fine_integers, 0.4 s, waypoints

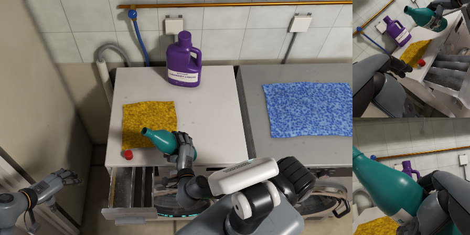R 461 -97 137, 88 3 -47, 29 -82 49, 62, tips 17 10 123, 27 88 125, 6 88 125, -16 89 121. L 499 306 170, 6 -18 -98, -34 92 -19, 96, tips 17 13 122, 29 -106 123, 6 -107 125, -18 -107 121. Camera -17 211 1156, 46 -32 -83, -59 -81 -1
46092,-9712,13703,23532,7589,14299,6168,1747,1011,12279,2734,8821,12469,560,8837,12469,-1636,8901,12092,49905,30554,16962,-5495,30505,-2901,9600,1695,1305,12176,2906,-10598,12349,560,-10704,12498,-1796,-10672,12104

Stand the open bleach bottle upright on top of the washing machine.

49917,-16725,16634,24006,6354,17872,4713,1900,3785,11994,2536,6635,12267,560,7646,12273,-2045,8496,12078,49860,30474,16970,-5487,30506,-2893,9600,1707,1310,12174,2897,-10612,12352,560,-10724,12495,-1848,-10662,12110
